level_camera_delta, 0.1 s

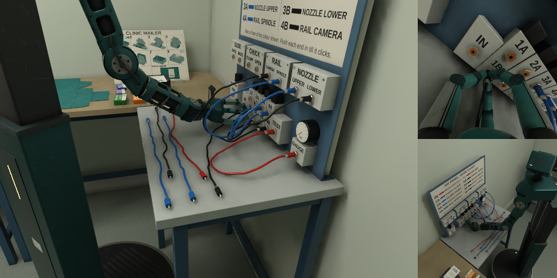R 138 393 994, 95 17 28, 31 -25 -92, 6, tips 0 -10 152, 10 6 152, -10 6 153. Base. Camera 444, 1 46 89, 100 -2 0

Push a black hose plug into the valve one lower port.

R500501500500500500494t500504495i491495492m509495492 B500500500
